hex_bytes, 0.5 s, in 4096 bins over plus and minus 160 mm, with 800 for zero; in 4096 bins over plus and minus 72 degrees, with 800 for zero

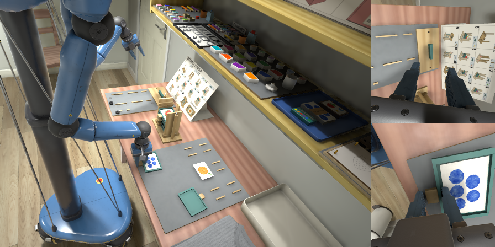R -72 928 762, 0 100 0, 93 -1 37, 31. L -184 645 1363, 47 85 24, 84 -52 16, 46. Base. Camera 954, 11 64 76, 99 -17 0

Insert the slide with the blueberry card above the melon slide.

8077FE8008037FB800C9380080080080080080083A800800800
